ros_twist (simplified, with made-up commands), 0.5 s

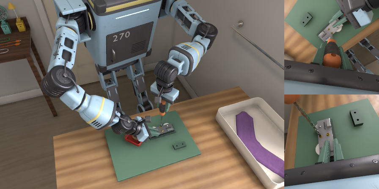R 490 -88 47, 15 75 -65, 98 -20 0, 10. L 471 -45 189, -1 0 -100, -92 -40 1, 31. Base. Camera 993 -451 942, -61 35 -72, 51 86 -1

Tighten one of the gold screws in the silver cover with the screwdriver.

right_twist: {linear: {x: 0.000, y: 0.000, z: 0.000}, angular: {x: 0.00, y: 0.00, z: 0.00}}
right_gripper: {position: 0.000}
left_twist: {linear: {x: -0.002, y: -0.004, z: -0.001}, angular: {x: 0.03, y: -0.02, z: 2.19}}
left_gripper: {position: 0.000}
cmd_vel: {linear: {x: 0.000, y: 0.000}, angular: {z: 0.000}}
